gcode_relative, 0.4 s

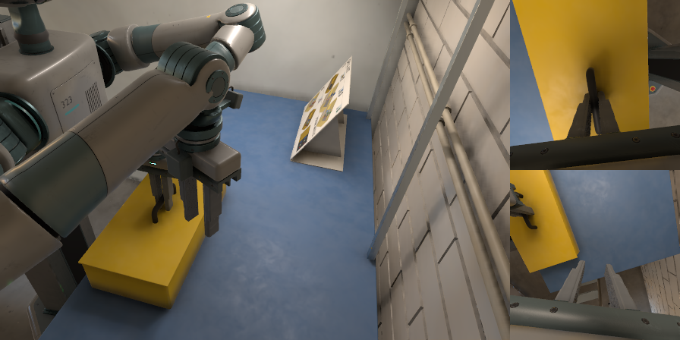R 505 -301 322, 0 0 -100, 84 -54 0, 40. L 341 -85 116, 0 0 -100, -100 10 0, 14. Base. Camera 625 -689 765, -7 77 -63, 99 14 6

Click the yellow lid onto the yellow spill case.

T1 G91 G1 X0.3 Y-0.3 Z-0.3
T2 G91 G1 X0.2 Y-0.1 Z6.0 A0.0 B0.0 C0.0 S0.0
